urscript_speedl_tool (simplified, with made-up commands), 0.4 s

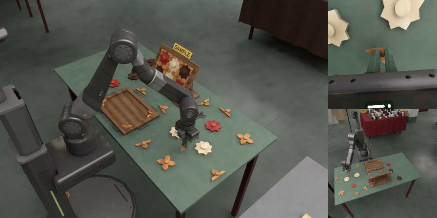R 101 1008 861, 0 100 0, 63 0 -77, 10. Base. Camera 1061, 0 67 74, 100 0 0

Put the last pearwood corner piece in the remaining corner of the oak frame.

speedl(in_tool([0.013, -0.207, -0.068, -0.01, 0.00, -0.57]), a=5)
rq_move(255)
set_base([0.000, 0.000, 0.000])
